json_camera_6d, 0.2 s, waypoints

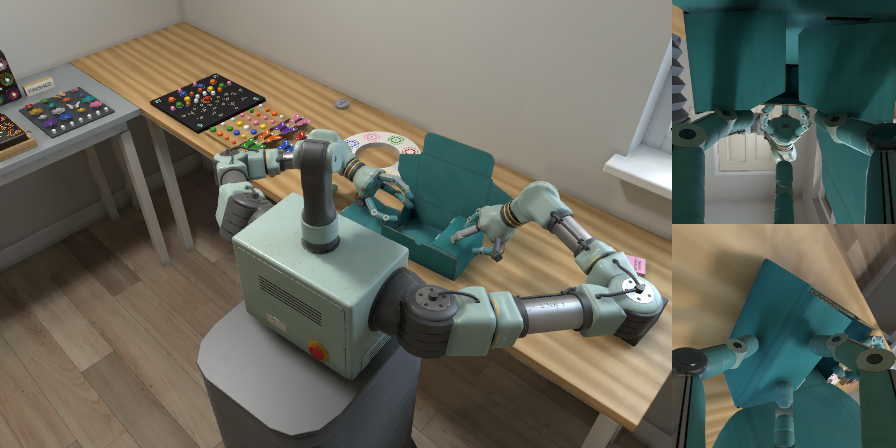R 321 37 1376, -45 36 82, -64 -77 -1, 53, tips 0 -35 147, 30 17 146, -29 17 146. L 173 -47 1458, 75 58 -32, 46 -10 88, 64, tips 0 40 147, 34 -20 147, -35 -20 147. Base. Camera 1032, -3 -75 -66
{"right": {"position": [0.321, 0.037, 1.376], "rotation": [-0.621, 0.528, -0.579, -0.640, -0.768, -0.015], "gripper": 0.053, "thumb": [0.000, -0.035, 0.147], "index": [0.030, 0.017, 0.146], "middle": [-0.029, 0.017, 0.146]}, "left": {"position": [0.173, -0.047, 1.458], "rotation": [-0.482, 0.805, 0.346, 0.460, -0.104, 0.882], "gripper": 0.064, "thumb": [0.000, 0.040, 0.147], "index": [0.034, -0.020, 0.147], "middle": [-0.035, -0.020, 0.147]}, "base": [0.000, 0.000, 0.000]}

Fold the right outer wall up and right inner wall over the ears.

{"right": {"position": [0.316, 0.049, 1.393], "rotation": [-0.622, 0.529, -0.578, -0.758, -0.591, 0.275], "gripper": 0.055, "thumb": [0.000, -0.035, 0.147], "index": [0.031, 0.018, 0.147], "middle": [-0.030, 0.018, 0.147]}, "left": {"position": [0.173, -0.043, 1.463], "rotation": [-0.476, 0.807, 0.349, 0.462, -0.108, 0.880], "gripper": 0.069, "thumb": [0.000, 0.042, 0.147], "index": [0.044, -0.015, 0.146], "middle": [-0.035, -0.020, 0.147]}, "base": [0.000, 0.000, 0.000]}
